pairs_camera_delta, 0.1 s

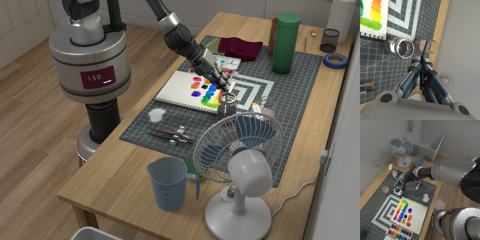R 167 -133 1432, 68 59 43, 67 -27 -69, 6. Camera 1032, -4 -77 -64

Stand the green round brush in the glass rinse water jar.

position x=+46 y=-20 z=-16 rotation rx=+13.8 ry=+12.4 rz=+2.3 grip=-6
